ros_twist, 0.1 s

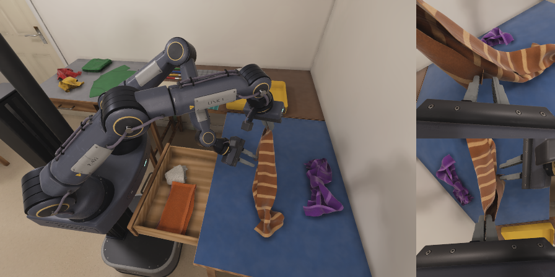R 668 111 1125, 35 27 -90, -88 42 -22, 2. L 631 102 940, 84 2 -54, -29 -83 -48, 25. Base. Camera 550 -405 1589, -13 68 -72, 99 14 -5

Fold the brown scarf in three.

right_twist: {linear: {x: 0.000, y: 0.000, z: 0.000}, angular: {x: 0.00, y: 0.00, z: 0.00}}
right_gripper: {position: 0.000}
left_twist: {linear: {x: 0.018, y: 0.002, z: -0.010}, angular: {x: 0.00, y: 0.00, z: 0.00}}
left_gripper: {position: 0.025}
cmd_vel: {linear: {x: 0.000, y: 0.000}, angular: {z: 0.00}}
